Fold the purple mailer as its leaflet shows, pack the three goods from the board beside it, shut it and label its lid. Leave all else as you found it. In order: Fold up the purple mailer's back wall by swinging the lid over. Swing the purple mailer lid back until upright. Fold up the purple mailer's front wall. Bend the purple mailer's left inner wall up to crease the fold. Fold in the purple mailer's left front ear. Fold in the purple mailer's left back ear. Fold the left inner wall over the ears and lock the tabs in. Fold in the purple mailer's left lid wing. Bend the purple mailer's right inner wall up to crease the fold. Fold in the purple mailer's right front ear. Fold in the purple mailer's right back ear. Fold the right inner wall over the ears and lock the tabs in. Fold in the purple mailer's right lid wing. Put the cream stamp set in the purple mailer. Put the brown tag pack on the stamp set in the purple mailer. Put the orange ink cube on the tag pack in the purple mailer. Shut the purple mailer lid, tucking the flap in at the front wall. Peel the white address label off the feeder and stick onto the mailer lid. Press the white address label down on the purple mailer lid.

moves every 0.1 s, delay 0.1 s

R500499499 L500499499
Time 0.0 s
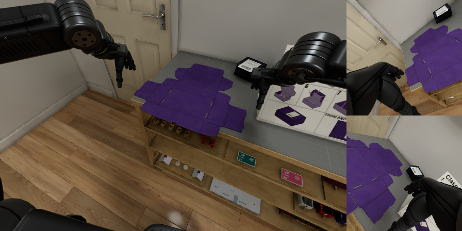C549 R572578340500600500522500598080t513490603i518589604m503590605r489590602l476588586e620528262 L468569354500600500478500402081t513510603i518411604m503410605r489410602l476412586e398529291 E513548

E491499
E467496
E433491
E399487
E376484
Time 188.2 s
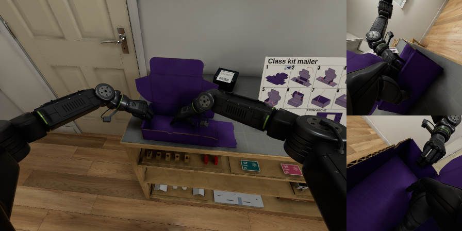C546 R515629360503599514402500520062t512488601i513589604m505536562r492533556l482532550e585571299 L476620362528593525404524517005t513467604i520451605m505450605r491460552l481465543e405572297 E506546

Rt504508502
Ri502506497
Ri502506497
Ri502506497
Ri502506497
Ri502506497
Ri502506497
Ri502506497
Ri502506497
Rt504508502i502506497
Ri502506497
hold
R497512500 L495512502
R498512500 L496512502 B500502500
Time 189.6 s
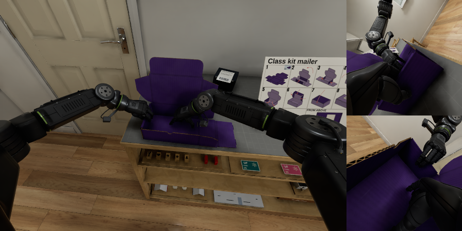C546 R515629360504599514402501520063t512488602i513591603m505536562r492533556l482532550e584571300 L476620362528593525404524517005t513467604i520451605m505450605r491460552l481465543e404572297 E506546

R500512499 L498512501 B501504499
R502512499i501505497 L500512500 B501507498
R504512498 L502512499 B501509498
R506512498499499501500 L504512499 B501512497
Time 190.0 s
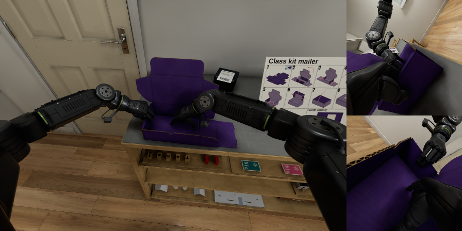C546 R516629360504599514402501520063t512488602i513591603m505536562r492533556l482532550e585571299 L477620361528593525404524517004t513467604i520450605m505450605r491460552l481465543e405572296 E506546

R508512497 L506512498497499500500 B502513497
R511512497499498502500i502504498 L509512497498498500500 B502515496
R513512497 L511512496 B502515496
R514512497e512504493 L512512496 B502516496
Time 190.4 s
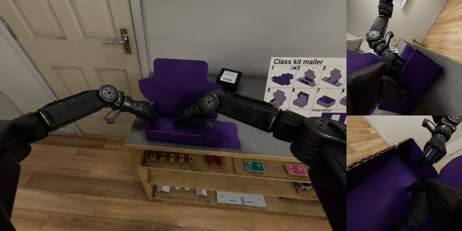C546 R520629359504599514402501519063t512489602i513592603m505536562r492533556l482532550e589571298 L481620360528593525404524515005t513467604i520450605m505450605r491461551l481465543e406572296 E506546

R513512496t505507501i502503498 L512512496 B502515496
R513512496500499502500 L512512496497499501500 B502515496
R512512496t504506501i501503498 L511512496 B502514496
R511512497499498502500i501502498 L510512497498499500500e504500503 B502513497
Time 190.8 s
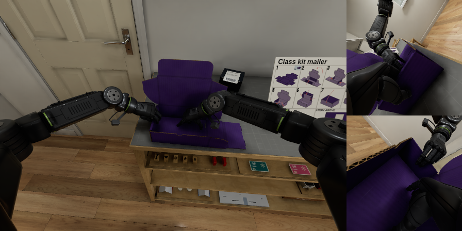C546 R524629357504599514402501518062t512489602i513592602m505536562r492533556l482532550e593570296 L486620358527593525404524514005t513467604i520450605m505450605r491461551l481465543e407573297 E506546

R509512498i501502499 L509512498498499500500 B501511497
R508512498 L507512498 B501509498
R506512498i502501499 L505512499 B501506499
R504512499i502501499 L503512499 B501504499
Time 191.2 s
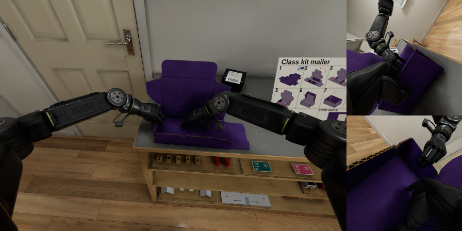C546 R528629357504599514401501517062t512489602i513592603m505536562r492533556l482532550e596570295 L489621357527593526404525514005t513467604i520450605m505450606r491461551l481465543e408572298 E506546

hold
hold
Ri501500499 L500512501
hold
hold
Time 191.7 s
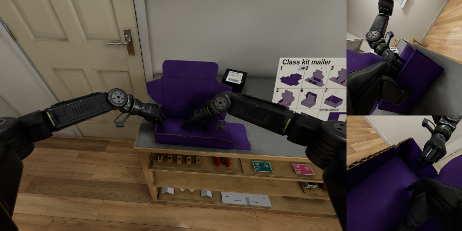C546 R529629357504599514401502517062t512489602i513592603m505536562r492533556l482532550e596570294 L490621357527593526404525513005t513467604i520451605m505450605r491461551l481465543e408572299 E506546

R500502502500500500500 L500502502500500500500
hold
Ri502499500
Rt502504501
R500504499i500499500
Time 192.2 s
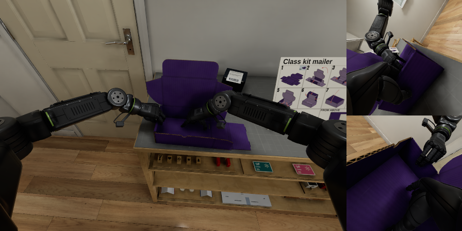C546 R529628356504599514401502517060t515491602i514592603m505536562r492533556l482532550e596569293 L490620356527593526404524514005t513468604i520451605m505450605r491461551l481465543e407571297 E506546

R500507499t501503501i499499500
R500510499
R500513499
R501514499t500503500i499499499
hold
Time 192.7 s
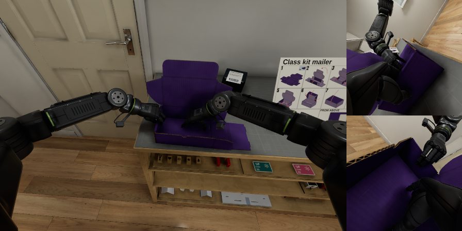C546 R528629356504599514401502517061t514490602i513591603m505536562r492533556l482532550e596570294 L490621357527593526404525514005t513467604i520451605m505450605r491461551l481465543e407571297 E506546

hold
hold
Ri500499500
Ri500499500
Rt501504501i500499500
Ri500499500
Ri500499500
Ri500499500
Ri500499500
Ri500499500
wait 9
Ri501498500
hold
hold
hold
Ri500498500
hold
hold
hold
hold
hold
hold
Rt500504501
hold
Ri501498500
Ri501498500
hold
hold
hold
hold
L501499501t501490497i499505499m500505498
L501497501t500499500i500501500m500501500r500500501
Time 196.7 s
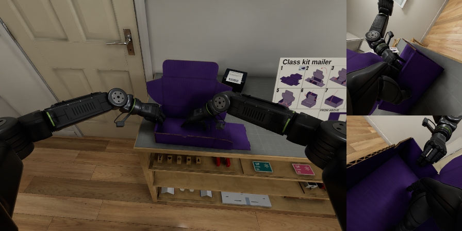C546 R528629357504599514401502517061t514490602i513591603m505536562r492533556l482532550e596570294 L490621357527593526404525513005t513468604i520451605m505450606r491461550l481465543e408571298 E506546

L501495501t500501500i500499500m500499500r500500501
L501493501t500501499i500498499m500499499r500499500
Ri501499500 L501491501t500501499i500498499m500498499r500500499
L500490501t500502500i500497500m500497500
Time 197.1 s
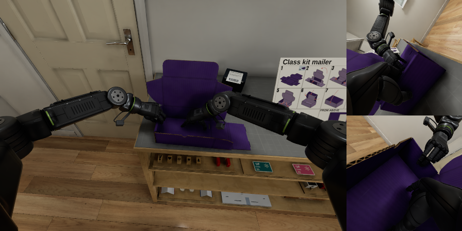C546 R528629357504599514401502517061t514489602i513591603m505536562r492533556l482532550e596570294 L490619357527593526404525513009t513470604i520448605m505448606r491460551l481465543e408571298 E506546

L500482501t500510500i500492500m500492500r500501500l501502502
L500473500t500515501i500487501m500488500r500502502l500501502
L500467501499500500500t500513500r501504504l500501503
L497466502498499499500t500508500r500503503e495483500
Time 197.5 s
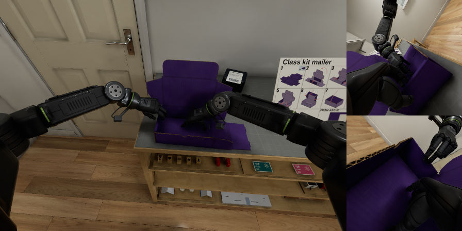C546 R528629357504599514401502517061t514489602i513591603m505536562r492533556l482532550e596570294 L490612357527593526404525513031t513481604i520438605m505438606r491462552l481466544e407568298 E506546

L490471505495495498500r500501501l501502503
Rt499504500 L481478508492492497500r500501501l501501503
L472485511489488495500l501501502
L465490514487486494500l500500502
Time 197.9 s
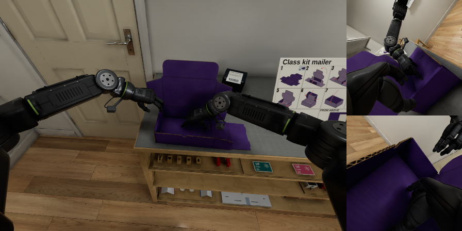C546 R528629357504599514401502517061t514489602i513591603m505536562r492533556l482532550e596570294 L485602358528593522404528506039t513486604i520435606m505435605r491465554l482467548e404563297 E506546

L463494515486484493500r500501501
Rt499504501 L462497516485484493500
Rt499505501i500498500 L465498518485484493500
L468499521484484494500e498498498
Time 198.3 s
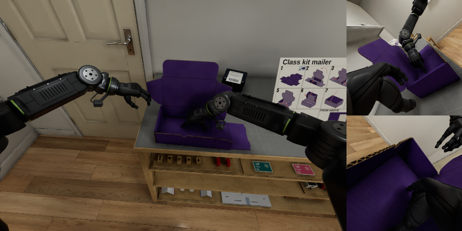C546 R529629357504599514401502517062t514489602i513591603m505536562r492533556l482532550e596570294 L473600363533594512408535483039t513487604i520435606m505435605r491466555l482468550e400563293 E506546

L474500525484484494500e504497505
L479502530484484495500
L487503536484484495500
Rt500506502 L494504541484485496500
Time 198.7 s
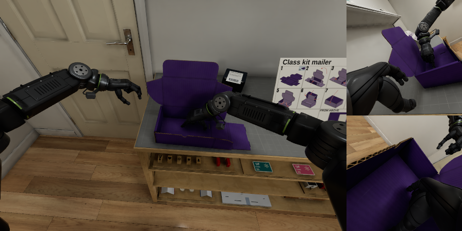C546 R529629357504599514401502517062t513489602i512591603m505536562r492533556l482532550e596570294 L464599371539592501416536460039t513487604i520435606m505435605r491466555l482468550e401563294 E506546

L503505545484485496500
Ri501499500 L511506546484486497500
Ri501499500 L519505538487489497500
Ri501499500 L523504527490492498500
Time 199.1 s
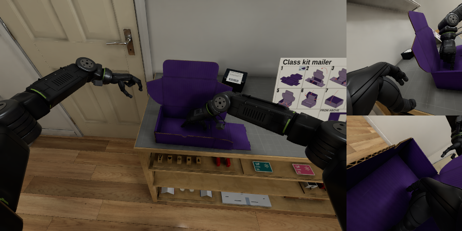C546 R528629356504599514401502517062t513489602i513590603m505536562r492533556l482532550e596570294 L464601385544589490426530440039t513487604i520435606m505435605r491466555l482468550e413564304 E506546

Rt499506501i501499500 L526502509496495499500
Ri501499500 L526501493502498500500e488498494
Ri501499500 L522499472508501500500
Ri501499500 L517498456512503499500
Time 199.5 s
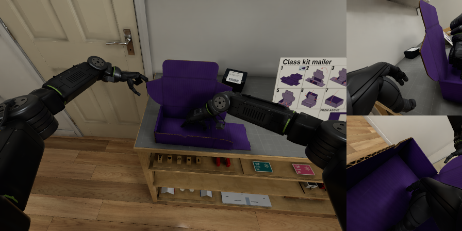C546 R528629356504599514401502517061t514490602i513591603m505536562r492533556l482532550e596570294 L472601387546588489430529435039t513487604i520434606m505435605r491466555l482468550e421564308 E506546

Rt498505501 L511497449515506500500
Rt498504501 L508498450517509501500
Rt499504500i501499500 L511499457518511503500
R502514500i501499500 L516500464518512504500
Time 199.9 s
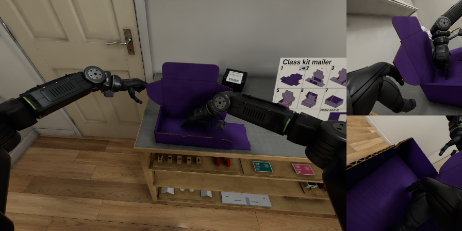C546 R529629357504599514401502517062t513489602i513591603m505536562r492533556l482532550e596570294 L476600371545589502425539446039t513487604i520434606m505435605r491466555l482468550e405564297 E506546

L521500471518512505500e488498488
Rt498505501 L523501476518512505500e494498494
L525502483519511505500
L525503490520509505500
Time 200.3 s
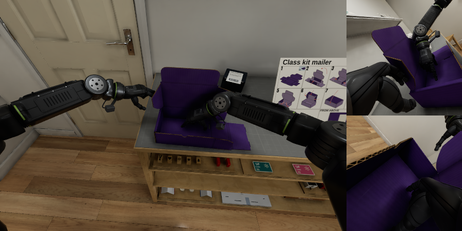C546 R528629357504599514401502517062t514489602i513591603m505536562r492533556l482532550e596570294 L482601362541590516417544466039t513487604i519436606m505435605r491466555l482468550e399564292 E506546

Ri500500499 L527503498520507506500i501498499
L528502505520505507500
Rt499506501 L530501513519504509500i500499500m501497500
Ri501500499 L530500519519504510500
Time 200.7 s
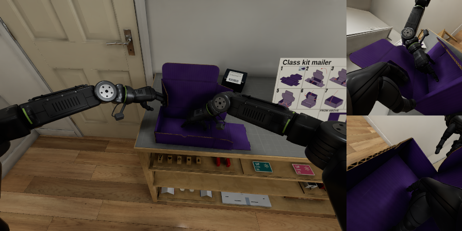C546 R529629357504599514401502517062t513489602i512591603m505536562r492533556l482532550e596570294 L491601362537587534412544483038t513487604i520434605m505437605r491466555l482468550e401564294 E506546

L527500524515503508500i500501500m500496500
L522500525511503506500i500501500m500496500
Ri502500500 L514500519506502504500m500496501e516497513
Lm500495501
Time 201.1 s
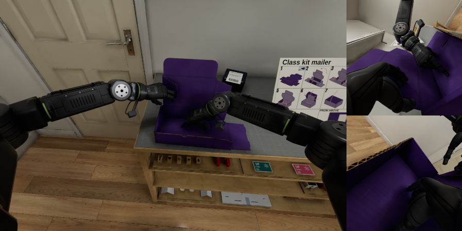C546 R528629357505599514401502517061t513490602i512591603m505536562r492533556l482532550e596570294 L499601369531583547408538494039t513487604i520435605m505436604r491466555l482468550e408563300 E506546

L503501505
Ri501499500
hold
Rt498505501
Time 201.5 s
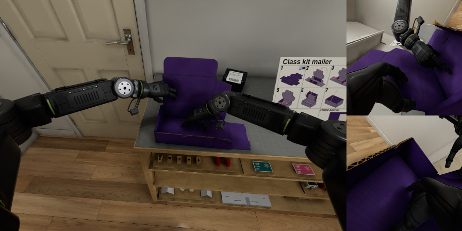C546 R528629357505599514402502517061t513490602i513591603m505536562r492533556l482532550e596570294 L500600371530582548407537495040t513487604i520435605m506434605r491466555l482468550e410562302 E506546

Lm499498501
hold
hold
Ri502499500 L500500500
Ri502499500 L496498491499500500500
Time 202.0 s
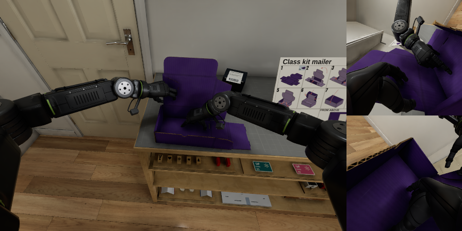C546 R528629357504599514402502517061t513489602i513591603m505536562r492533556l482532550e596570294 L500600371530582548407537495040t513487604i520435605m505434605r491466555l482468550e410562302 E506546

Ri502499500 L490496479497501500500
L482493468495501500500
Rt498504501i501499500 L475490463493502501500m500500501
Ri501499500 L469488464491501501500m501500500
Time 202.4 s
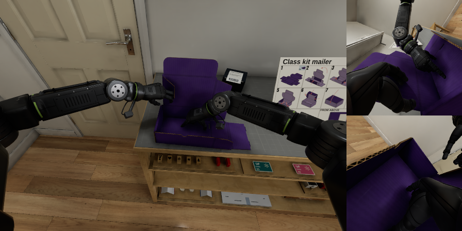C546 R528629357504599514402502517061t513489602i513591603m505536562r492533556l482532550e596570294 L495598363530584546407537494040t513487604i520435605m505433606r491466555l482468550e405560299 E506546

Ri501499500 L466487467489501502500m501501500
L464488471488500502500m500501499
Rt498505500 L465489476488500502500m500501499e477489473
L475493484491501502500e485491481
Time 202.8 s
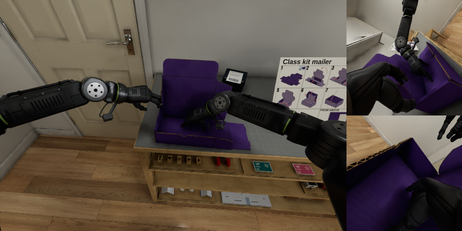C546 R528629357504599514402502517062t513489602i513591603m505536562r492533556l482532550e596570294 L484594351529589536406534491040t513487604i520435605m505434606r491466555l482468550e395557289 E506546

Ri502500500 L488496492495501501500e493494491
L497499499e498499497
hold
Rt498505501
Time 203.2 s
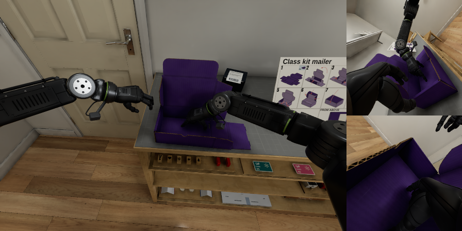C546 R528629357504599514402502517062t513489602i513591603m505536562r492533556l482532550e596570294 L479592348528591531406533489040t513487604i520435605m506434605r491466555l482468550e391555284 E506546

hold
hold
Rt498506502
hold
L500501502
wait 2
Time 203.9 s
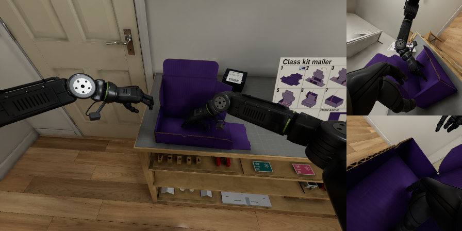C546 R528629357504599514402502517062t513489602i513591603m505536562r492533556l482532550e596570294 L479592348528591530406532489040t513487604i520435605m506434605r491466555l482468550e392555284 E506546

L501501502
hold
Rt497505501
Rt497505500
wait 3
Ri501499500
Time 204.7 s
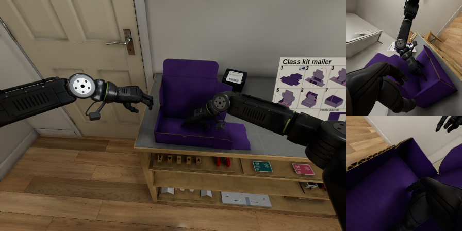C546 R528629357504599514402502517062t513489602i513591603m505536562r492533556l482532550e596570294 L478592348528591530406532489040t513487604i520435605m506434605r491466555l482468550e391555284 E506546

Ri501499500
Ri501499500
Ri501499500
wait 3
Rt497505501
hold
R502506500t499509502i500493502 Lt500506500i500495500m500495500
R502490500t500514498i500488500 Lt500511500i500489500m500489500
R502471501t500520489i500487497 L501499501t500516500i500485500m500485500
R501453500i500487496e506476502 Lt500517499i500483499m500483500
R503445497500500501500t501511491i500491490e509470500 L501496497t500514499i500487499m500487500
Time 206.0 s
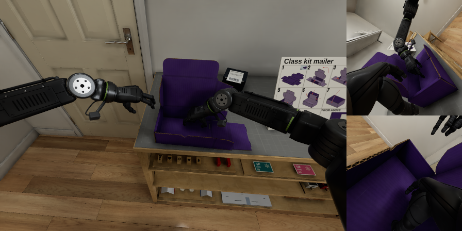C546 R529624355504599513401502517038t512507596i512578602m505536562r492533556l482532550e597568292 L478593347528591530406532489066t513500605i520421605m506421605r491466555l482468550e391555282 E506546

R510452494500501501500t501504497i501489491e512477496 L500496496
R524462494499504503500i501489493e520484489 L507499498499501502500
R543471493498507506500i500497497e531492479 L522504501498504506500
R560477490498509508500t500503499i500498499e542496466 L540509503497507511500
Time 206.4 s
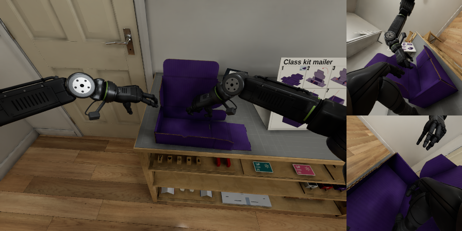C546 R533608355503599513402500519026t513512591i513565592m505536562r492533556l482532550e602560291 L479592347527592529406531490081t512511603i520411604m506411605r491466555l482468550e392554283 E506546

R572483488498511510500t501509498i501494498m500500499r500500499e544501460 L554512503496510515500
R577490486497512510500t500501500i500498500m500501500r500501500e542504455 L560514502496511517500
R578499486497512510500t500502500i500497500r500500499e537506454 L560517502496511518500
R574508486497511509500t500507499i501492498m500500498r500500498l501501498e529509459 L552519501497510515500
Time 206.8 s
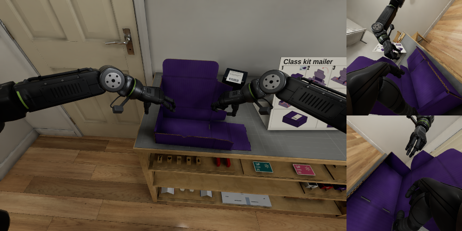C546 R556603351493599511406489532020t514517590i514562591m505537562r492534555l482532550e616560278 L496597348514596522401515500081t512511603i520411604m506411605r491466555l482468550e403552296 E506546

R566520488498510509500t500498500i500500501m500499500r500500501l501500500e522511464 L538519501498507511500
R555534489498509507500t500497500i499504501r500500501l500500501 L523522500499504506500
R542548492498507505500t500495501m500500501 L510529499
R528554494499505503500 L502540499500501501500
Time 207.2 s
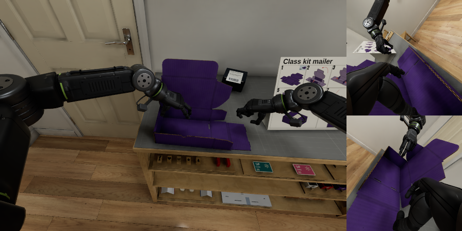C546 R578610347483598510412481543020t513517590i514562591m505536562r492534555l482532550e625563265 L508604349503598519400502508081t513511603i520411604m506411605r491466555l482468550e419551307 E506546

R516551497 L499551499
R507540497 L498555499500500500500
R502523498500500500500 L499551499
L499540499e508520501
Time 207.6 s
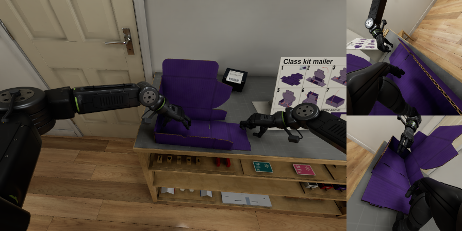C546 R584627346482598510414479546022t513515591i513563591m505536562r492534556l482533550e625570262 L509621349503598518400501508081t513511603i520411604m506411605r491466555l482468550e422559308 E506546

L499527499
L499516499
L499510498
L499511499
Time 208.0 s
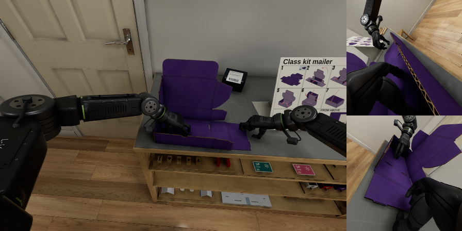C546 R584628346481598510414479546022t513515591i513563591m505536562r492534556l482533550e624571263 L509629349504598519400502508081t512511603i520411604m505411605r491466555l482468550e424564309 E506546

Lm500499501
L498511500t502498501
Lm501498501
L498511500t503497501
Lm501498501
Lt504497501
